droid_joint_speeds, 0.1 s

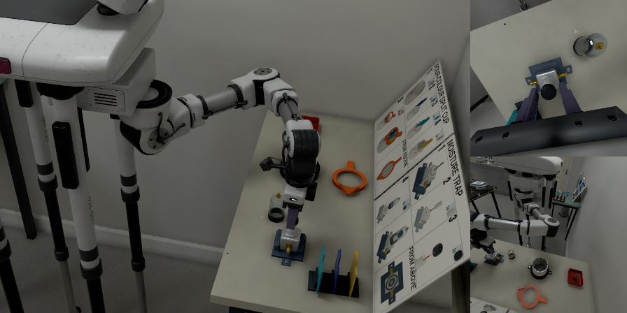R joints -49 93 79 123 -98 -98 111, 631 -81 101, -1 0 -100, 9 100 0, 40. Torso joints 617. Base. Camera 635 -1119 1037, -12 80 -59, 98 18 4

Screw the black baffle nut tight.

[0.02, 0.22, 0.11, -0.02, -0.10, 0.16, -2.11, 0.64, -0.005, 0.000, 0.000, 0.00]
